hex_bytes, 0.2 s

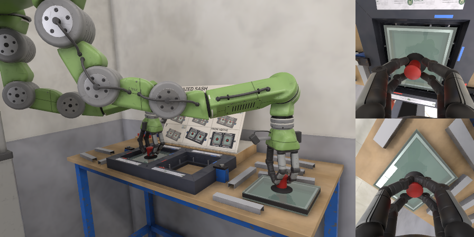R 277 299 666, 0 100 0, -8 0 100, 0, tips 19 -7 146, 18 6 146, -18 6 145, -18 -6 146. L -135 295 1018, -13 99 9, 77 16 -62, 26, tips 18 22 146, 18 -20 147, -18 -20 146, -18 20 146. Base. Camera 351, -1 16 99, 100 7 0

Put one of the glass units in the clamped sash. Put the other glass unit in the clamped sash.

800800800800800800FFF800800800800800800800800800800800800800800800800800800BE98037F380180081680180081A7FC8007EA7FD800800800
